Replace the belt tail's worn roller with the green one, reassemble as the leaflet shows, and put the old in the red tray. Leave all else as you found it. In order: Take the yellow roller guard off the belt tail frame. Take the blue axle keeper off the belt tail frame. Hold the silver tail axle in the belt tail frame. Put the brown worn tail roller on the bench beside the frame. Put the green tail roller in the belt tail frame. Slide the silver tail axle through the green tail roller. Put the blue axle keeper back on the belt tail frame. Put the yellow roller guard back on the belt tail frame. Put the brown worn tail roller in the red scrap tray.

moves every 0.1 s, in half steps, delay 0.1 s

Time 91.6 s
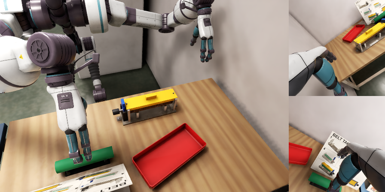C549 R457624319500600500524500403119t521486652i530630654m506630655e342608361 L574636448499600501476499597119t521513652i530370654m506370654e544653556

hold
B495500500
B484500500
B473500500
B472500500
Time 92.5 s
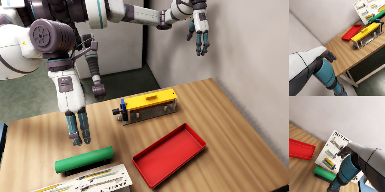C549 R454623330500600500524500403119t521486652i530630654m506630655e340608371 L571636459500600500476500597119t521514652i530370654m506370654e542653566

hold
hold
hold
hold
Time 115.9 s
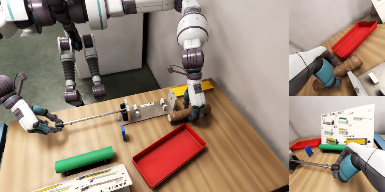C549 R413667353561576520530500405009t522537653i524577655m509555580e261642402 L558674376500600500470500595038t521472653i529414654m505414655e559596514

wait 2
L500500500t501486497i500509498m501505499
Lt500495499i500503499m500502499
L498498501t500501500i500499500m500499500
hold
L500498500i500499500m500499500
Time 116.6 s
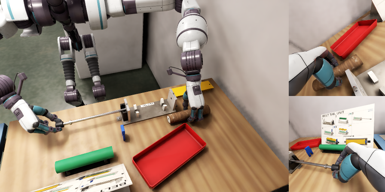C549 R413666353561576520530500405009t522537653i524577655m509555580e261642402 L558676376500600500470500595041t521474653i529413655m506413655e559597514

L500496500t500501500i500499500m500499500
L500486500t500502500i500497500m500497500
L498472501t500507500i500493500m500493500
L499448503t500509500i500490500m500490500
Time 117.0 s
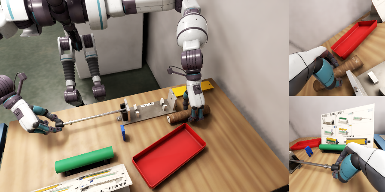C549 R413666353561576520530500405009t522537653i524577655m509555580e261642402 L558674376500600500470500595045t521476653i529411655m506410655e559596514

L499424503t501510500i500489500m500489500
L496408498t501510500i500489500m500489500
L487406494t500511500i500489500m500489500
L465426483500500500500t500507500e496480486
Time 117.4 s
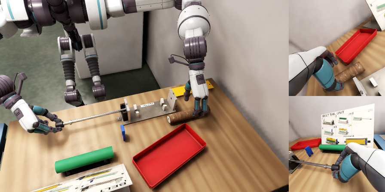C549 R413666353561576520530500405009t522537653i524577655m509555580e261642402 L557655376500600499470501595075t521490653i529395655m505395655e558592516

L440452472497500499500t500503500e495476471
L418482462497500499500
L404496454495500499500
L398504453495500499500
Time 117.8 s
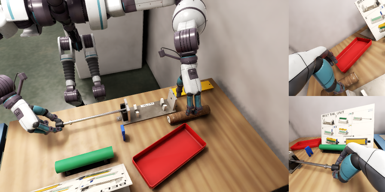C549 R413666353561576520530500405009t522537653i524577655m509555580e261642402 L544649370501600498470502595082t521493653i529391655m505391655e557588511

L399504454495502499500
L399504454495502499500e481468432
L399504454495500499500
L399504454493500500500
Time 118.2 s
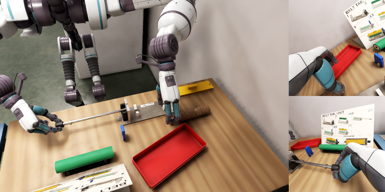C549 R413666353561576520530500405009t522537653i524577655m509555580e261642402 L522650359502600494471506595082t521493653i529391655m505391655e554580498

L399504454
L399504454495500499500
L399502454495500499500e465480421
L399504454493500500500e463486420
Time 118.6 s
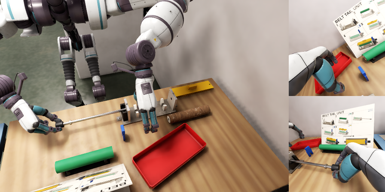C549 R413666353561576520530500405009t522537653i524577655m509555580e262642402 L501651349503599490470510595082t521493653i529391655m505391655e547572481

L401506453493502500500
L399504454495502499500
L399502454495500499500
L399504454495500499500e445492418
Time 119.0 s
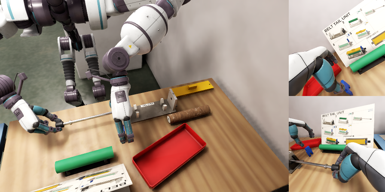C549 R413666353561577520530500405009t522537653i524577655m509555580e262642402 L480652339504599487471514595082t521493653i529391655m505391655e538568464

L401504453495500499500e455522420
L401504453493500500500e463546420
L404506454493500500500e466564422
L415518462495502499500e465566428
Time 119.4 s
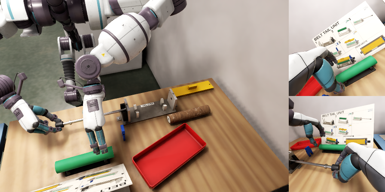C549 R413666353561577520530500405009t522537653i524577655m509555580e261642402 L459652329505598483471518594082t521493653i529391655m505391655e528571446

L433534469495500499500e467558440
L460538479e482550462
L481538490e494544478
L496526498e502530492
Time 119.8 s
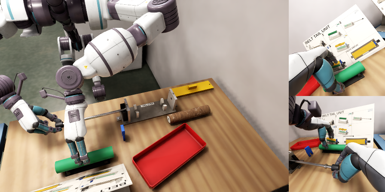C549 R412666353561576520530500405009t522537653i524577655m509555580e261642402 L447659323506598480471521593082t521493653i529391655m505391655e522583434

L500512500e503516498
hold
hold
hold
hold
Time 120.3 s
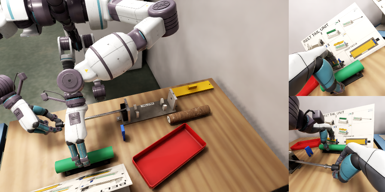C549 R413666353561576520530500405009t522537653i524577655m509555580e261642402 L446662323506598480471521593082t521493653i529391655m505391655e522587433

hold
L500508500t500495500i501503500m500504500
L501520497t500491500i501507500m500507500e500514496
L502536492500502500500t500489500i500510500m500510500e503532494
L505546488t500489500i500511500m500510500e502542492
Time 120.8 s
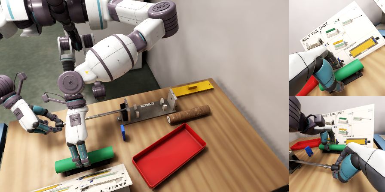C549 R413666353561576520530500405009t522537653i524577655m509555580e261642402 L446664322506598480471521593071t521487653i530396655m505396655e522588432

L504542491t500490500i500511500m500511500e503542494
L501530495t500491500i500510500m500511500e501532495
L501512497t500491500i500510500m500511500e501518497
L500506500t500491500i500511500m500511500
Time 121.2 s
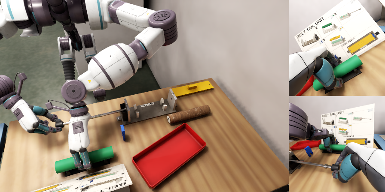C549 R413666353561576520530500405009t522537653i524577655m509555580e261642402 L447672320506598480472521594045t521475653i530410655m506410655e522596431

Lt500491500i500499500m500500499
Lt500498499i500504499m500502498
Lt501489497i500510497m501505497
Lt502482495i500517496m501510497
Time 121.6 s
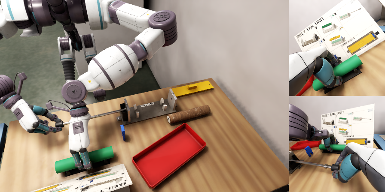C549 R413666353561576520530500405009t522537653i524577655m509555580e261642402 L447672320506598480472521594040t521471653i530411655m505411655e522597431

hold
Lt502480495i499517496m500511498
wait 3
L499490503
L500474504
L504442507
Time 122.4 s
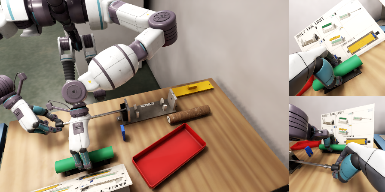C549 R413667353561576520530500405009t522537653i524577655m509555580e261642402 L447672320506598480472521594037t522471653i530413654m506413655e522597431

L512416512
L529406530503500501500e529454541
L546416547505500501500e542462556
L565438564506500503500e557476573
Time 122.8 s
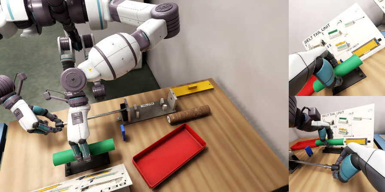C549 R412666353561576520530500405009t522537653i524577655m509555580e261642402 L450658323506598480472520594037t522472653i530414654m506414655e526589436

L576460574508500502500e563486584
L580474578508500502500e560494588
L580480578508500502500e558498591
L581484580508500502500e555504595
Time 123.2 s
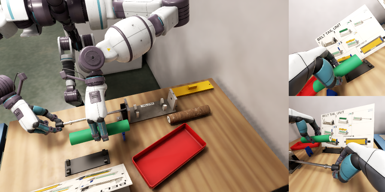C549 R413666353561576520530500405009t522537653i524577655m509555580e261642402 L465648338504599485472516595037t522472653i530414654m506414655e538586453

L581482580508500502500t501478494m500508497e554508600
L582484582510500501500e550514601
L581482580510498501500
L582482577508498502500
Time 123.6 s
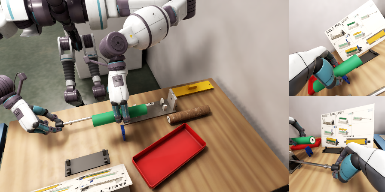C549 R413666353561576520530500405009t522537653i524577655m509555580e261641402 L483644357502600490471510595037t522472653i530414654m505414655e551588479

L581484580508500502500
L583482579508500502500e527526602
L580484578510500501500e523530600
L571498570508500502500e515532586
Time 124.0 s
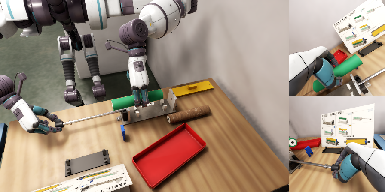C549 R413666353561576520530500405009t522537653i524577655m509555580e261642402 L498641371501600494471506596037t522472653i530414654m505414655e556592496

L557514555507500500500e512532567
L536530534
L519534517503500501500
L506526506
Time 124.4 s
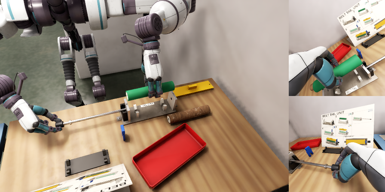C549 R413666353561576520530500405009t522537653i524577655m509555580e261642402 L510644383500600499471501596037t522472653i530414654m505414655e559598511

L500510500
Lt500477495i500514497m501507498
hold
L501498502
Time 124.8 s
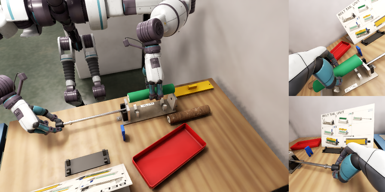C549 R413666353561576520530500405009t522537653i524577655m509555580e261642402 L511647384499600499471501596037t522472653i530414654m505414655e559600512

hold
hold
hold
L497508499501500497500
L496522498
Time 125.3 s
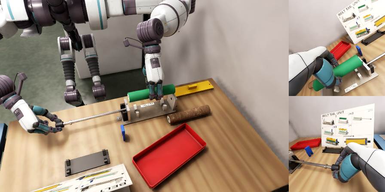C549 R413666353561576520530500405009t522537653i524577655m509555580e261642402 L511648384499600499471500596037t521472653i530414655m506413655e559600512

L496542498501500497500
L499556498
L500560500
Rt503519494m500501499 L500554500
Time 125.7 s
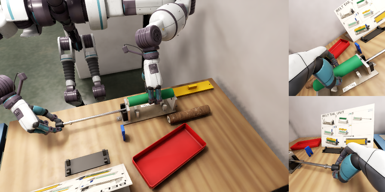C549 R413666353561576520530500405009t522537653i524577655m509555580e261642402 L511656384501600500471500596037t521472653i530414655m506413655e559601511

L498540501
L498526501
L498512501
L500504500
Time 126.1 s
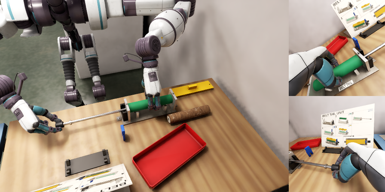C549 R413666353561576520530500405009t522537653i524577655m509556579e261642402 L511665384501600500471500596037t521472653i530414655m506413655e559602511

Lt502477494m500508497
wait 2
Lt501488498i500507499m500504499
Lt499500500i500501500m501500500
Lt500501500i500499500m500499500
hold
R505498501 Lt500500499i500499500m500499500
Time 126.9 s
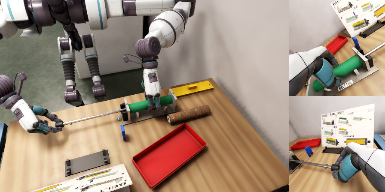C549 R413666353561576520530500405009t522537653i524577655m509556579e261642402 L511666384501600500471501596041t521474653i530412655m506412655e559603510

R511498503 Lt500501500i500499500m500499500
R515498505 Lt500504500i500495500m500495500
R517500506 Lt500508500i500492499m500492499
R517500506 Lt500509500i500490500m500490500
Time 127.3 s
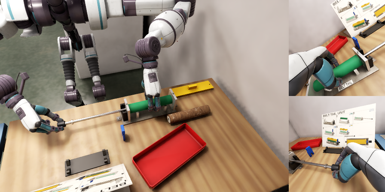C549 R415666354561576520530500405009t522537653i524577655m509556579e263642401 L511666384501600500471501596047t521476653i530409655m506409655e559603510

R515500505 Lt500510500i500490500m500490500
R512498505 Li500493500m500493500
hold
hold
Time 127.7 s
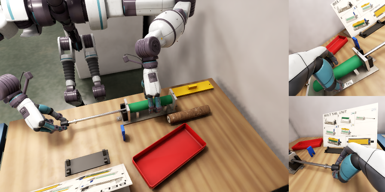C549 R418666355561576520530500405009t522537653i524577655m509556579e265644400 L511666384501600500471501596069t521487653i530398655m506398655e559603510

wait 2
R512500505 L500488500t501500500
R526500508e520502486 L501474502
R550500517e538506473 L505452504e501498506
R570498521 L515438510
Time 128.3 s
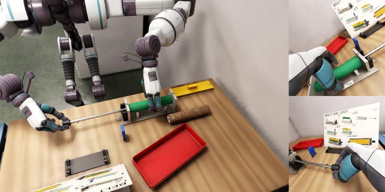C549 R420666356561576520531500405009t522537653i524577655m509556579e268644398 L511664384501600500471500596070t521488653i530397655m506397655e559602511

R592498530 L536444523
R601498531498500501500 L561458536
R606500535e598522454 L579476549
R606500535e600518458 L589486557
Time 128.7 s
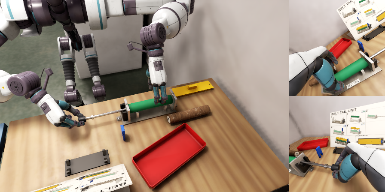C549 R437666361561576520531500405009t522537653i524577655m509556579e283649390 L518652388501600500471501596070t522488653i530397655m506397655e560603519

R601500534e600518465 L592492558
R593500529e595518472 L593492557501498502500
R574500524e577512481 L593492557
R558502520e559508486 L592492558
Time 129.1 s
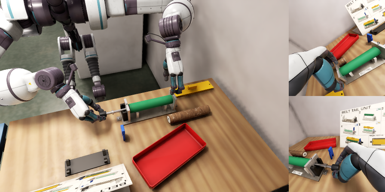C549 R458666368561577519531500405009t522537652i524577655m509556579e304652382 L537650400501600500471501596070t522488653i530397655m506397655e558611536

R541500515 L592492558
R533500513 L591496556500500500500
R527500510 L587512554
R521500508 L580530550
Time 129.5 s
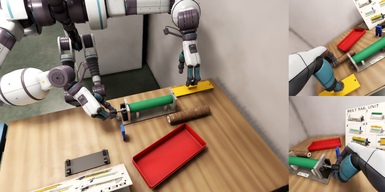C549 R468666371561577519530500405009t522537652i523577655m509556579e314654380 L556648412500600500471500596070t522488653i530397655m506397655e555618550

R512500505 L562556538e485518539
R506500503 L539570523
L518566511
R505500504 L509548504500500500500
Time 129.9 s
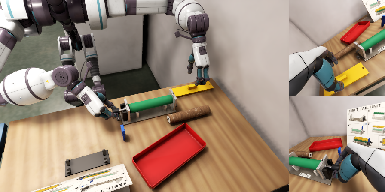C549 R470666371561577519530500405009t521537652i523577655m509556579e317654380 L569659421500600500471500596070t522488653i530397655m506397655e552623558

L504528502
L501512502
hold
hold
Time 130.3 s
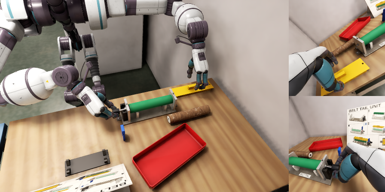C549 R470666371561577519530500405009t521537652i523577655m509556579e317654380 L570665421500600500471500596070t522488653i530397655m506397655e551624560

hold
R505500504t502509498i502489497 Lt500496500i500504500m500504500
R502500503t501500500i500499500 Lt500492500i500507500m500507500
Rt500499500i500501500 Lt500490500i500510500m500510500
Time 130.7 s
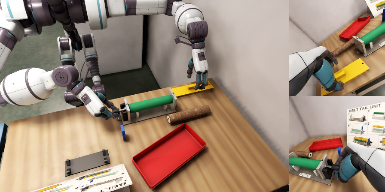C549 R470666371561577519530500405009t521537652i523577655m509556579e317654380 L570665421500600500471500596069t522487653i530398655m506398655e551624560

Lt500489500i500511500m500511500
R500500500t500499500i500500499 Lt500499500i500501500m500501500
R497498499t500499500 Lt500496500i500502500m500501500
R495488499t500495500i499504500m500500501 Lt500501500i500502500m500503500
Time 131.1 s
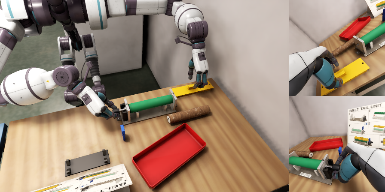C549 R471666372561577519530500405012t521536652i523580655m509556579e317654380 L570665421500600500471500596047t522476653i530409655m506409655e551624560

R492474498t501491500i499510500m500501504 Lt500496500i500504500
R494450497498498508500t500489501i498513500m500498509e508452482 L500500500t500499500i500501500m500501500
R499434494494498517500t501488501i499512500m500498509e527424470 Lt500494499i500503499m500501499
R511436482491498528500t500489501i499509500m500499509 Lt500498500i500501500m500501500
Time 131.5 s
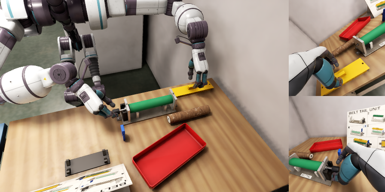C549 R469661371560578519531500405025t521527653i522589655m509556583e317650379 L570665421500600500471500596043t522475653i530411655m506411655e551624560

R519452473490498534500t500494500i500505500 Li500501500
R526472462487500538500 Lt500497500i500502500m500502500
R529490455487500538500m500500501 Lt499500500i500500501m500500499
R534504450488498539500e583432488 Li500499500m500499500
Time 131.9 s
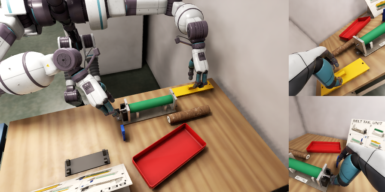C549 R472651366541590513532499405038t521518653i521598655m509555592e329633373 L570665421500600500471500596039t522472653i530412654m506412655e551624560

R533510446487498538500e582436494 Li500499500
R533514449486498536500m500500501e578444499
R530514452487500533500
R523512464489500525500
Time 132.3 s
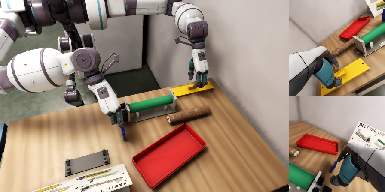C549 R477653355515599506534500406038t521518653i521598655m509554592e346620371 L570665421500600500471500596040t521472653i530412655m506411654e551624560

R515506475491500517500
R507504484496500509500
R503502494498500504500
R501502497
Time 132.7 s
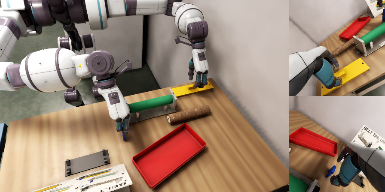C549 R481655349500600501534500406038t521518653i521598655m509554593e356615372 L570666421500600500471500596040t521472653i530412655m506411654e551624560

hold
hold
hold
hold
R502512499500504500500t500504500i500496500
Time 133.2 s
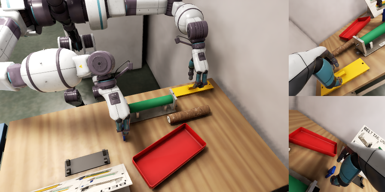C549 R481655348500600500534500406038t521518653i521598655m509554593e356615372 L570665421500600500471500596040t521472653i530412655m506411654e551624560

R502524499500508500500t500507500i500493500
R503536501500508500500t500510500i501490500
R503538501500506500500t500511500i501490500e505514501
R500528500t500510500i501489500
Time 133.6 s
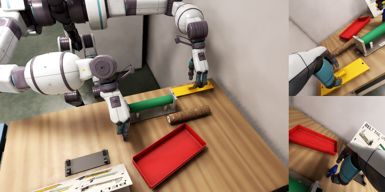C549 R481661348500600500529500404026t521526653i522590655m509554593e357617372 L570665421500600500471500596040t521472653i530412655m506411654e551624560

R500514500t500510500i501489500 L500500500
Rt500510500i501495500
Rt500500499
Rt501503498i501493498m500500498
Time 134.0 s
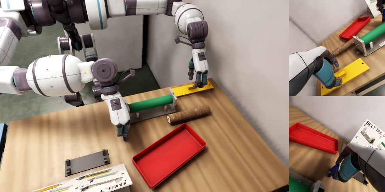C549 R481663348500600500528500404014t521534654i523583656m509554593e357619372 L570665421500600500471500596040t521472653i530412655m506411654e551624560

Rt501508497i501488496m500499496
Rt501511498i501488497
Rt501512498m500500496
Rm500500496
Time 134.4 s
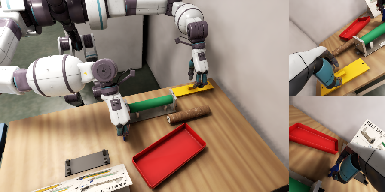C549 R481663348500600500529500404014t521533653i523580655m509554589e357619372 L570666421500600500471500596040t521472653i530412655m506411654e551624560

Ri502489497m500500496
Rm500500496
hold
R500498500m500500496 L500502500t500498500i500501500m500502500
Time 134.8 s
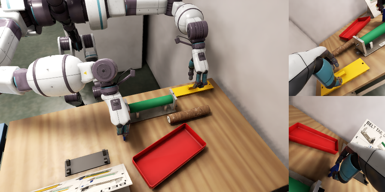C549 R481663348500600500529500404013t521534653i523581655m509554584e357619372 L570665421500600500471500596040t521472653i530412655m506411654e551624560

R500488500 L500512500t500495500i500505500m500505500
R499474503m500500497 L501524502m500505500
R499448510t502511497m500501498 L501532502t500496500i500505500m500505500
R500426521e504458500 L500536500t500497500i500505500m500505500
